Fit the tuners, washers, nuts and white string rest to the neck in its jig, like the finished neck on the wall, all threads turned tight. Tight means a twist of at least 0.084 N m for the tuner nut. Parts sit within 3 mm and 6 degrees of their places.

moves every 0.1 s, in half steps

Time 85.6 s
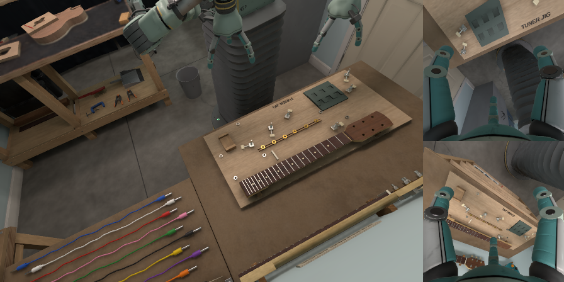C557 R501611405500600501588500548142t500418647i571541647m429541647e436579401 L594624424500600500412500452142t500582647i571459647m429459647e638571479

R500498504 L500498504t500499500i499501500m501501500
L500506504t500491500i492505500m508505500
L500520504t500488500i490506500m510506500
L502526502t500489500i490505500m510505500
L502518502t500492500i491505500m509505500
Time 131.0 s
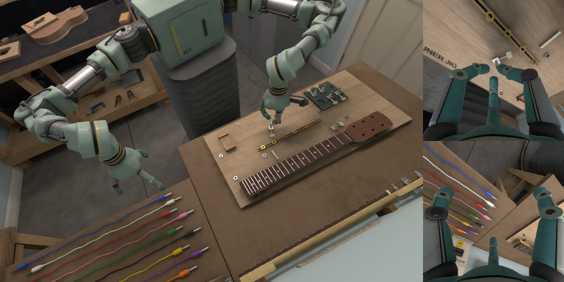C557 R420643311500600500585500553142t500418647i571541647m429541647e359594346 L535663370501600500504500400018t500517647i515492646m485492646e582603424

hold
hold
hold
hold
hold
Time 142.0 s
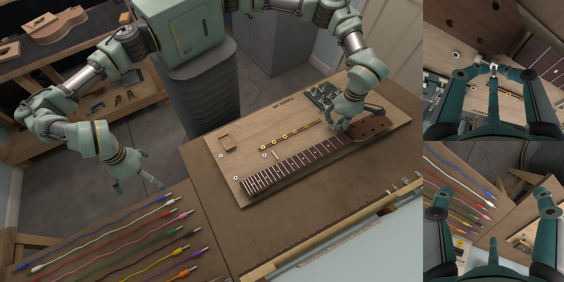C557 R420643311500600500585500553142t500418647i571541647m429541647e359594346 L594672362500600500489500401017t500517647i514492646m486492646e587602432

Li496502500m504502500
Lt500495500i496502500
Lt500495500i496502500m504502500
Lt500495500i496503500m504502500
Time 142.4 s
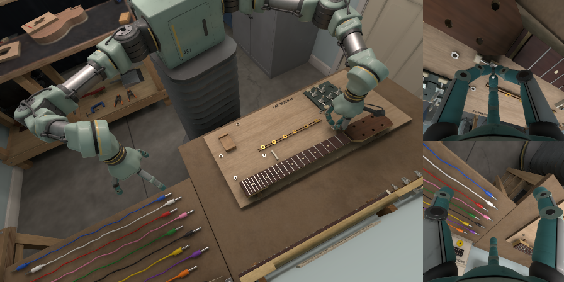C557 R420643311500600500585500553142t500418647i571541647m429541647e359594346 L594672362500600500489500401008t500511647i510494647m489494646e587602432

Lt500494500i496503500m504502500
Lt500498499i498501499m501501499
Lt500496497i494503496m505503497
Lt500493495i491505494m509505494
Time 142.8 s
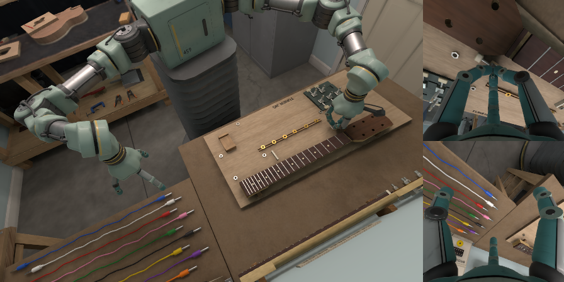C557 R420643311500600500585500553142t500418647i571541647m429541647e359594346 L594672362500600500489500401005t500509647i509494647m491494647e587602432

hold
hold
Lt500494497m508505496
hold
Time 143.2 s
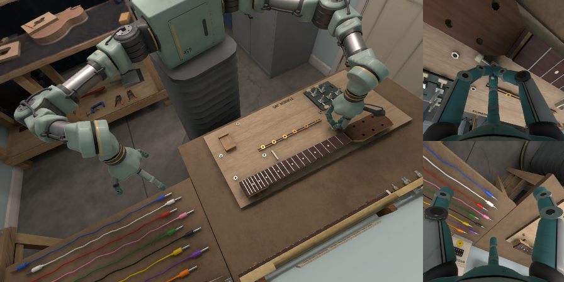C557 R420643311500600500585500553142t500418647i571541647m429541647e359594346 L594672362500600500489500401003t500508646i509495646m491495646e587602432

hold
L500470504
L500442506500498500500
L503416516498480496500
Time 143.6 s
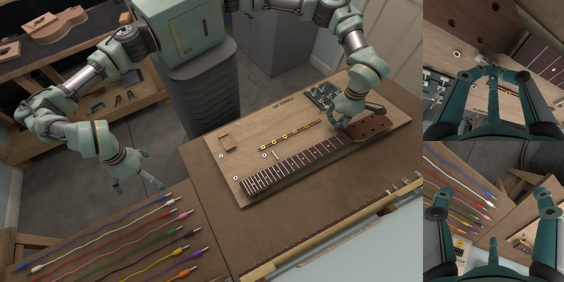C557 R420643311500600500585500553142t500418647i571541647m429541647e359594346 L594669362500600500489500401003t500508646i509495646m491495646e587600432

L506414534496458492500
L513434563497434488500
L518462585497418484500
L521486601499410482500e530504578
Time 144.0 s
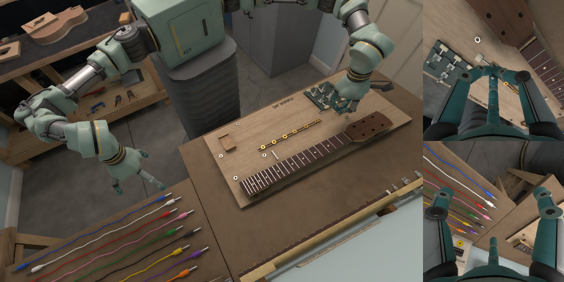C557 R420643311500600500585500553142t500418647i571541647m429541647e359594346 L596657370507600499521498402003t500508646i509495646m491495646e592593442

L523496603501406482500
L523498603503406482500
L523498603507404482500
L521498603509406482500
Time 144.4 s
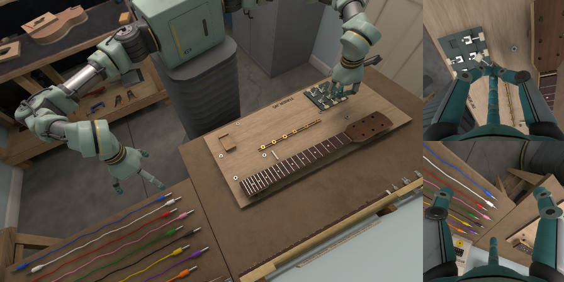C557 R420643311500600500585500553142t500418647i571541647m429541647e359594346 L600657388516598507569494428003t500508646i509495646m491495646e596594455

L521498601511406485500
L523498601513406487500
L523502597515408489500
L520524581514422491500
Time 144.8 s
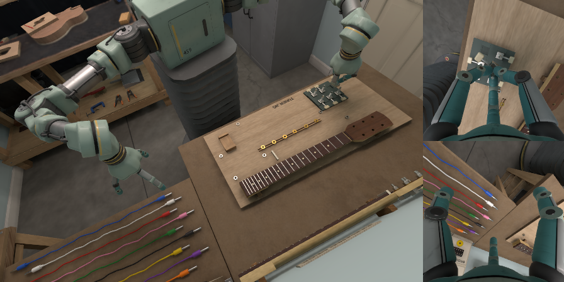C557 R420643311500600500585500553142t500418647i571541647m429541647e359594346 L604657405516596523596490474003t500508646i509495646m491495646e597594463

L513546557512442495500
L506558530508466496500
L503554514
L500534504
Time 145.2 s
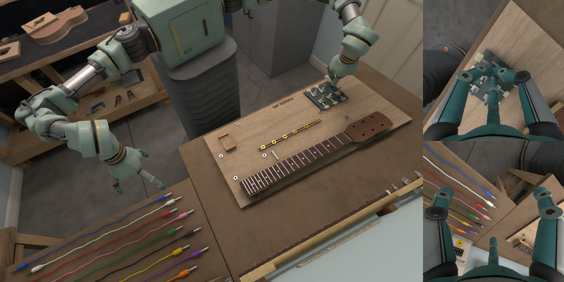C557 R420643311500600500585500553142t500418647i571541647m429541647e359594346 L606665413511594532599488500003t500508646i509495646m491495646e597599464

L498516502
hold
hold
hold
hold
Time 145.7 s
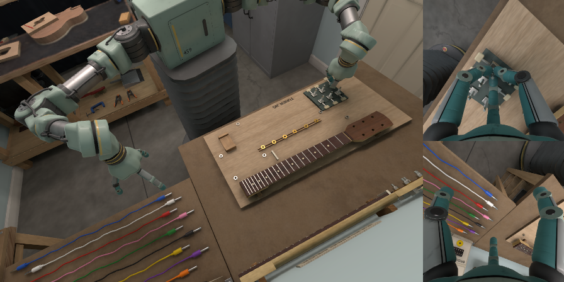C557 R420643311500600500585500553142t500418647i571541647m429541647e359594346 L606668413512594532599488500003t500508646i509495646m491495646e597600464

hold
L500506502500500502500t500491495i488507492m512507492
L500512502502500502500t500488494i484509490m516509490
L498514500m516509489
L498508500i484509490
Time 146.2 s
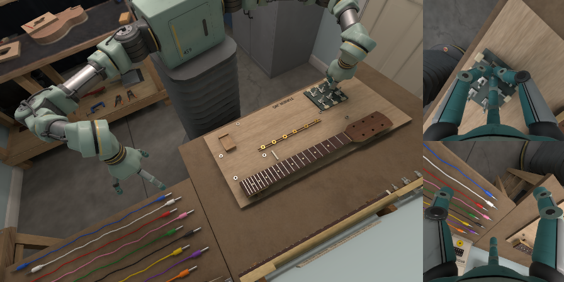C557 R420643311500600500585500553142t500418647i571541647m429541647e359594346 L606670413511594533599489500002t500508646i508495646m492495646e597601463

L496502498
L494500498
L494498496498500502500
L498498496494500502500
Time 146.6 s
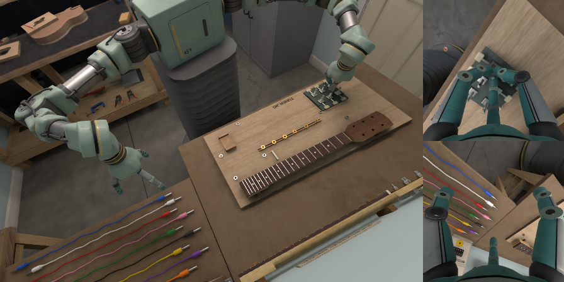C557 R420643311500600500585500553142t500418647i571541647m429541647e359594346 L605670412511594533599489500002t500508646i508495646m492495646e597602463

L502498500488500505500
L504498506482500507500
L503498510478500509500
L501498512476500509500
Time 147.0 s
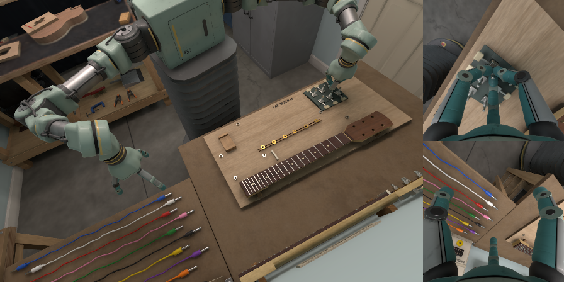C557 R420643311500600500585500553142t500418647i571541647m429541647e359594346 L606670412507597524600492501002t500508646i508495646m492495646e598603468

L501500512476500509500
L503500512476500509500
L503502512476500509500
L503502512478500509500
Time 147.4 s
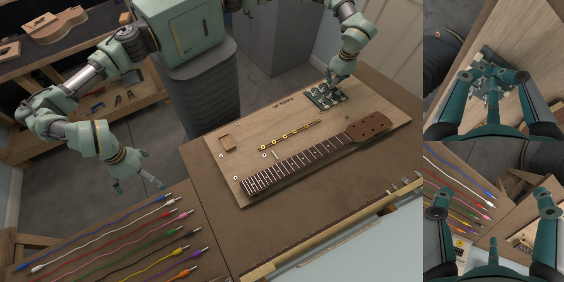C557 R420643311500600500585500553142t500418647i571541647m429541647e359594346 L606671413502599510600498502002t500508646i508495646m492495646e598605477

L501502510484500507500
L502502508
hold
hold
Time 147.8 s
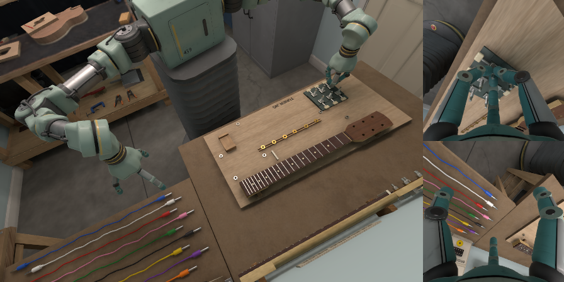C557 R420643311500600500585500553142t500418647i571541647m429541647e359594346 L607671415499600503600501502002t500508646i508495646m492495646e597605482

hold
Lt500491495i488506493m512507493
Lt500497499i496502498m504502498
Lt500501500i501500500m499500500
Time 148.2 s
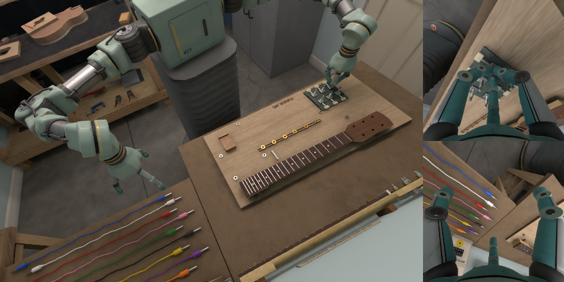C557 R420643311500600500585500553142t500418647i571541647m429541647e359594346 L607671415499600503600501502003t500508646i509495646m492495646e597605482

Lt500502500i502499500m498499500
Lt500503500i502499500m497499500
Lt500504500i503498500m497498500
hold
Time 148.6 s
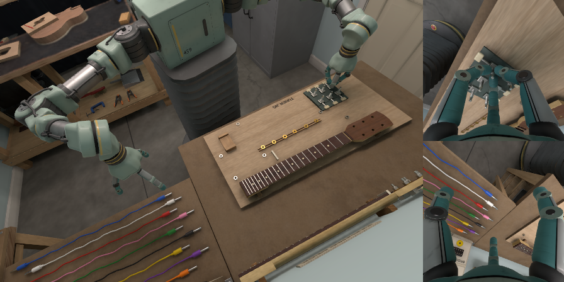C557 R420643311500600500585500553142t500418647i571541647m429541647e359594346 L607672414499600503600501502009t500511647i511494647m489494646e597605482

Lt500503500i501499500m499500500
L498496502
L498486502m499500500
L498472502t500501500
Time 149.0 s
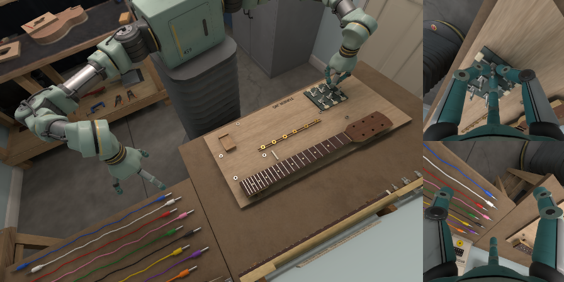C557 R420643311500600500585500553142t500418647i571541647m429541647e359594346 L607671414499600503600501502013t500514647i512493647m487493646e597605482

L500454502
L500446502
L500458502i501500500
L498476502
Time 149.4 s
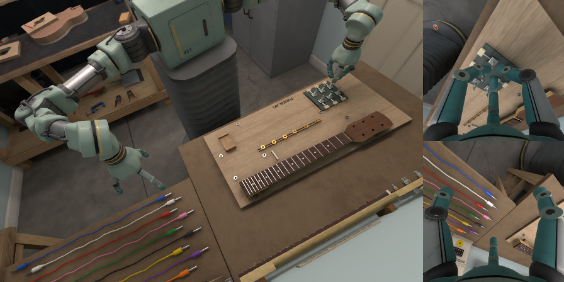C557 R420643311500600500585500553142t500418647i571541647m429541647e359594346 L607663415499600503600501502014t500515647i513493647m487493646e598602483

hold
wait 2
Lm500499501
Lt500510503i508495503m492495503
Lt500531507i527484507m473484507
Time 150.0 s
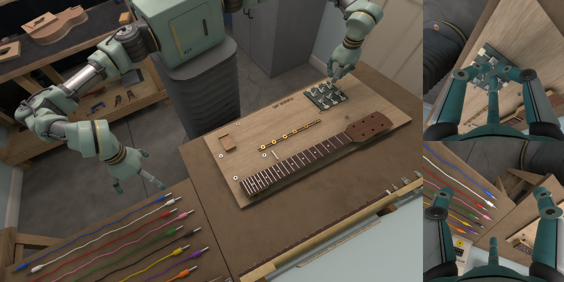C557 R420643311500600500585500553142t500418647i571541647m429541647e359594346 L607663415499600503600501502023t500520649i517491648m483490648e598602483

Lt500551503i546473503m454474503
Lt500552497i549472497m451472497
Lt500538493i535480493m465480493
Lt500520495
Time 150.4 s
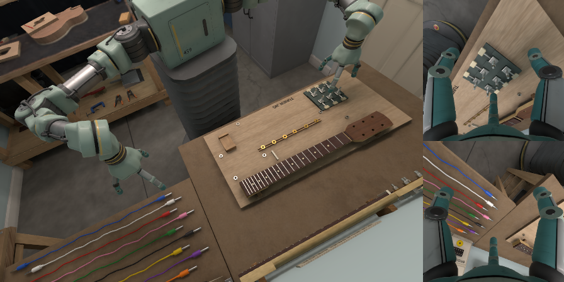C557 R420643311500600500585500553142t500418647i571541647m429541647e359594346 L607663415499600503600501502138t500577648i567462648m433462648e598602483

Lm493496497
hold
hold
L490492499t500490500i494503500m506503500
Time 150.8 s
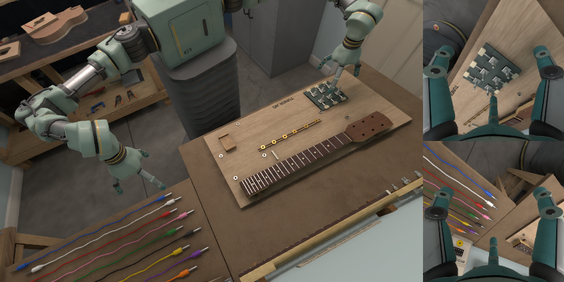C557 R420643311500600500585500553142t500418647i571541647m429541647e359594346 L607663415499600503600501502142t500582647i570460646m430459646e598602483

L478488495500502500500t500487500i489506500m511506500
L455488486500504500500i490506500m510506500
L433492479500506500500t500492500i490505500m510506500
L415496474500508500500t500494500i490506500m510506500
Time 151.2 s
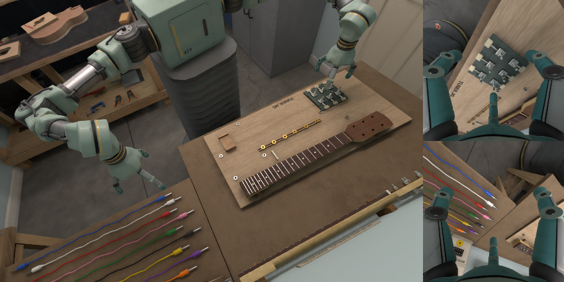C557 R420643311500600500585500553142t500418647i571541647m429541647e359594346 L599662412499600503600501499118t500567647i558467647m443467647e598602481

L409498471498508500500t500495500i490506500m510506500
L409498471498508500500t500495500i490506500m510506500
L407498471498506500500t500494500i490506500m510506500
L409498473500508500500t500492500i490506500m510506500
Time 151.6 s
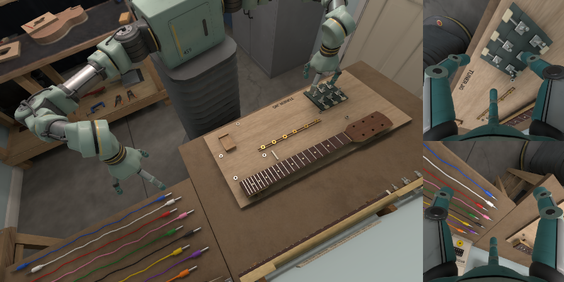C557 R420643311500600500585500553142t500418647i571541647m429541647e359594346 L583662407500600503600500495094t500560647i545474647m455474647e598604475

L407498473500508500500t500492500i490506498m510506498
L409498473500508500500t500491500i490506494m510506494
L407498473498508502500t500491500i490506490m510506490
L409498471498508502500t500491500i489506488m511506488
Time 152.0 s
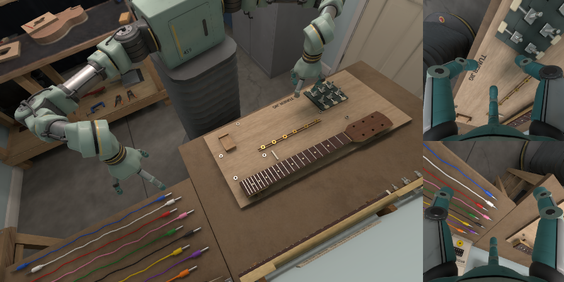C557 R420643311500600500585500553142t500418647i571541647m429541647e359594346 L568662402500600502599500490066t500549647i532482639m468482639e597606466

L409500471t500489494i490506491m510505491
L409498471500506500500t500488490i490505495m509505495
L409498471500508500500t500488488i491505499m509505499
L409498471498508500500t500488491i490506500m510506500
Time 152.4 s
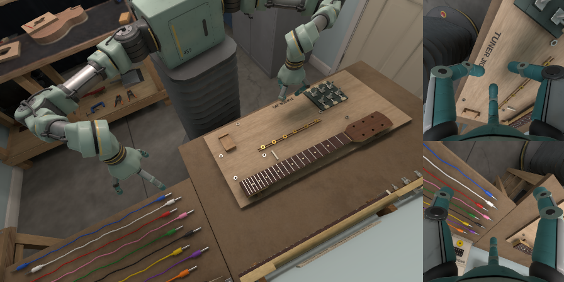C557 R420643311500600500585500553142t500418647i571541647m429541647e359594346 L552662396500600502599500486039t500534636i521488633m479488633e594608453

L409498473498508500500t500491495i496503500m505503500
L409500473498508500500t500493497i495503499m505503499
L409498473500508500500t500495499
L409498473500508500500t500495500
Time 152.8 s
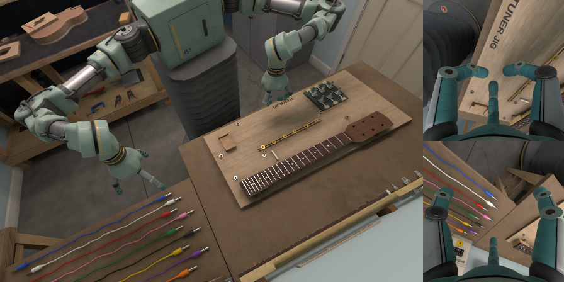C557 R420643311500600500585500553142t500418647i571541647m429541647e359594346 L536662391500600502598500481025t500525633i515491632m485491632e589611439

L409498471498508502500t500495500
L409498471498508502500t500494500
L409500471498508502500t500494500
L409500473500508500500t500499499i498501499m502501499
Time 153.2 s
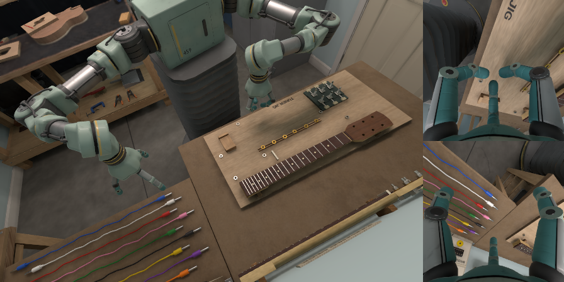C557 R420643311500600500585500553142t500418647i571541647m429541647e359594346 L521662386500600501597500477019t500518633i515492632m485491632e581613425

L411502473498508500500t500497497i494504496m506504496
L413510476498506500500t500499500i500500501m500500501
L419520476498506500500i502499501m498499501
L435532483500506500500
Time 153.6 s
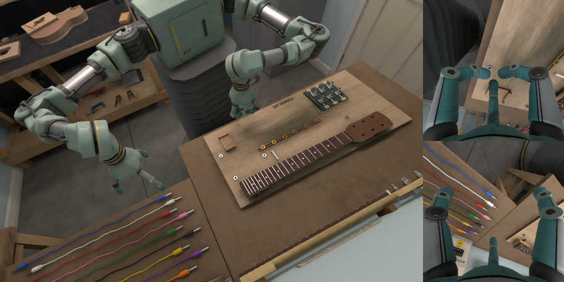C557 R420643311500600500585500553142t500418647i571541647m429541647e359594346 L506665381500600500596500473017t500517632i514492632m486492632e570615412

L453538488500506502500
L474538495
L488530499498502502500
L498518502498502500500
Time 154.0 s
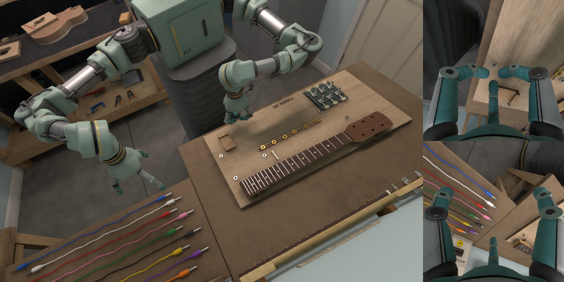C557 R420643311500600500585500553142t500418647i571541647m429541647e359594346 L501671380500600500596500471019t500517632i515492632m485491632e565619409

hold
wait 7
L502498504
hold
hold
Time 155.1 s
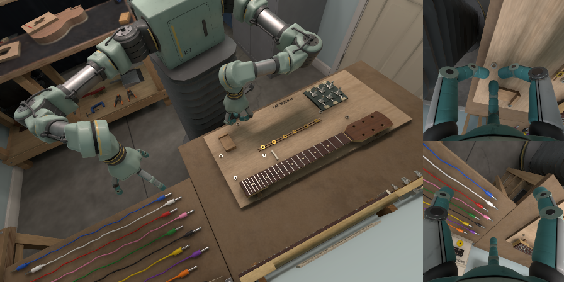C557 R420643311500600500585500553142t500418647i571541647m429541647e359594346 L501672380500600500595500470019t500517632i515492632m485491632e565620409

hold
L502512502500464500500e498514504
L504528502500436500500e500520508
L504540502500436500500e500520508
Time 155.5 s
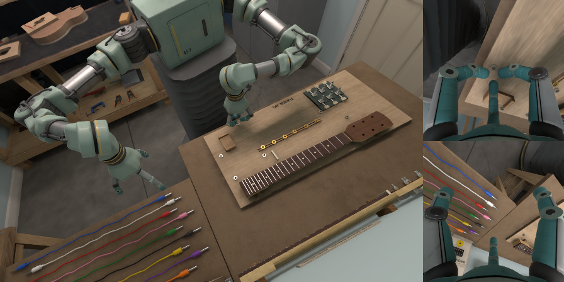C557 R420643311500600500585500553142t500418647i571541647m429541647e359594346 L502674380500600500600500491019t500517632i515492632m485491632e565622410

L502542502e500518508
L500536502
L500528502
L500518504
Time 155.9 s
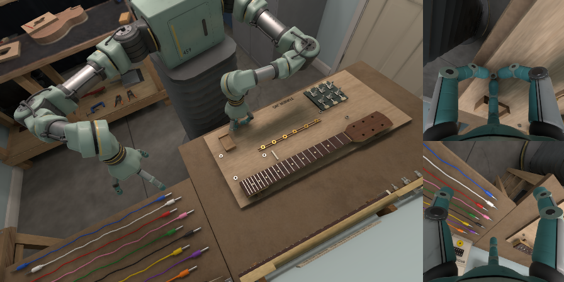C557 R420643311500600500585500553142t500418647i571541647m429541647e359594346 L502681380500600500600500501019t500517632i515492632m485491632e564625411

Lt500496500i497502500m503502500
Lt500495500i496502500m504502500
hold
Lt500496500i496502500m504502500
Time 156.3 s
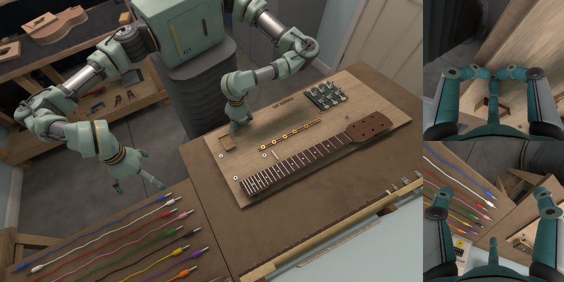C557 R420643311500600500585500553142t500418647i571541647m429541647e359594346 L502681380500600500600500501012t500513632i512493632m488493632e564625411

Lt500501500i499500500m501500500
Lt500499499i497501498m503501498
hold
Lt500498499m503502498
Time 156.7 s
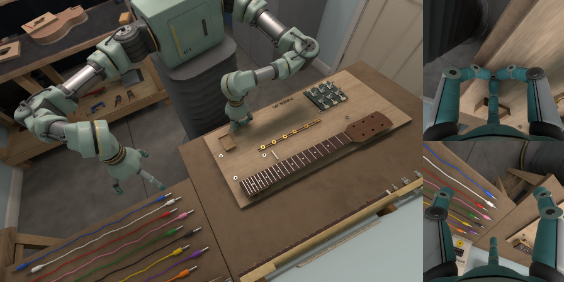C557 R420643311500600500585500553142t500418647i571541647m429541647e359594346 L502681380500600500600500501011t500513632i511493632m488493632e564625411

Li498502499
hold
Lm502501499
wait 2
L502492502
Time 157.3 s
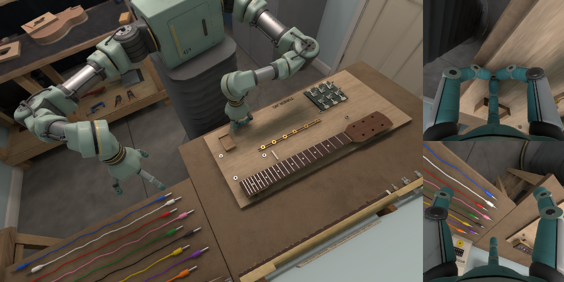C557 R420643311500600500585500553142t500418647i571541647m429541647e359594346 L502681380500600500600500501010t500513632i511494632m489494632e564625411

L502482502
L502458502
L508434504
L538422506
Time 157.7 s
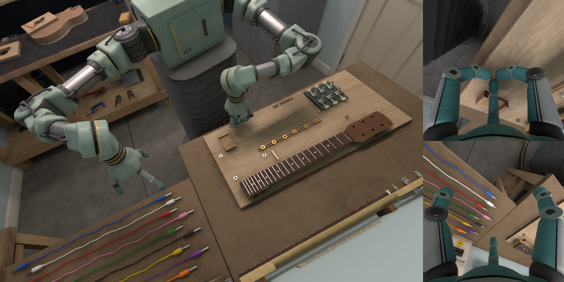C557 R420643311500600500585500553142t500418647i571541647m429541647e359594346 L502674380500600500600500501010t500513632i511494632m488494632e565622410

L578424508
L614446512
L634470513
L639488515
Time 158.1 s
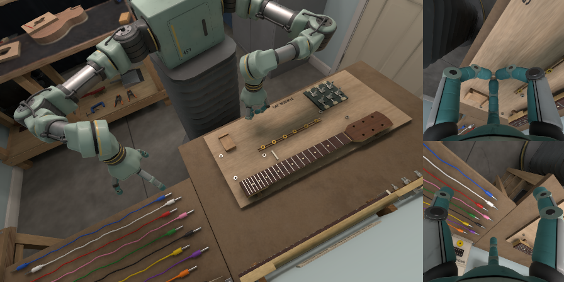C557 R420643311500600500585500553142t500418647i571541647m429541647e359594346 L521666381500600500600500501010t500513632i511494632m488494632e577613419

L642496513
L642498513
L642498513
L642498513
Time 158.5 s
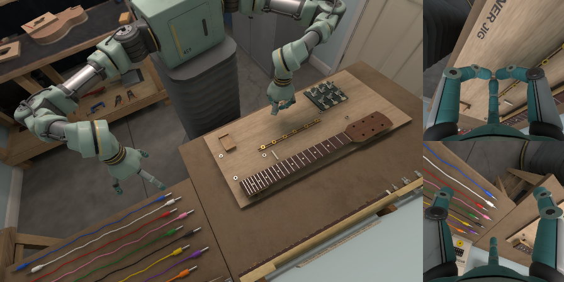C557 R420643311500600500585500553142t500418647i571541647m429541647e359594346 L545666383500600500600500501010t500513632i511494632m488494632e588609436

L642498513
L642498513
L642498513
L642498513
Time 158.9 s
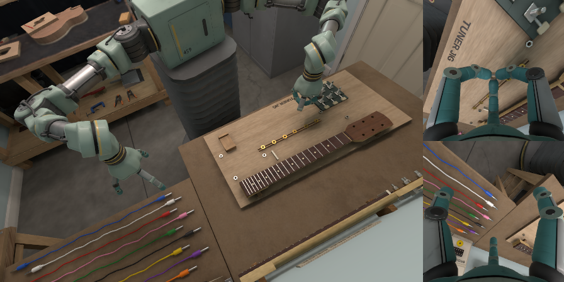C557 R420643311500600500585500553142t500418647i571541647m429541647e359594346 L569666384499600500600501501010t500513632i511494632m488494632e594606449

L642498513
L642498513
L642496513
L642498513
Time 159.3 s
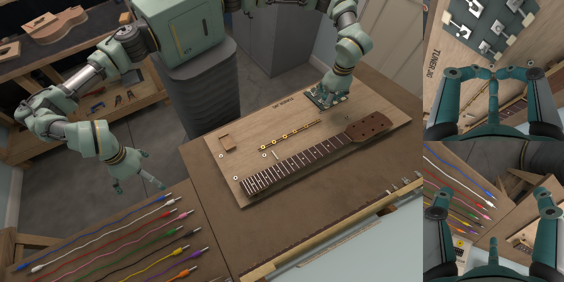C557 R420643311500600500585500553142t500418647i571541647m429541647e359594346 L594666386499600500600501501010t500513632i511494632m488494632e596603456

L640498513
L640504513
L636512513
L620534510
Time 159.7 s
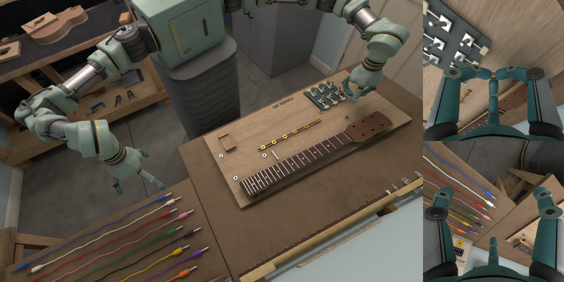C557 R420643311500600500585500553142t500418647i571541647m429541647e359594346 L618667388499600500600501501010t500513632i511494632m488494632e596602455

L598554509
L562564507
L530558506
L508542502
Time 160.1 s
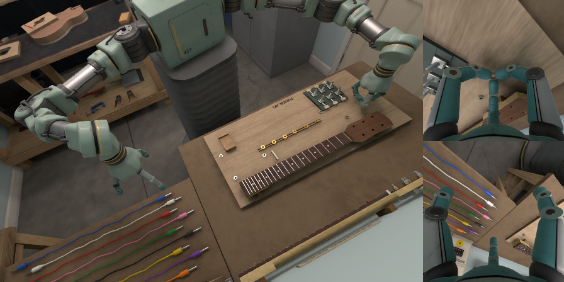C557 R420643311500600500585500553142t500418647i571541647m429541647e359594346 L629678388499600500600501501010t500513632i511494632m488494632e594607449

L500526502
L498514502
L498508502
L498504502
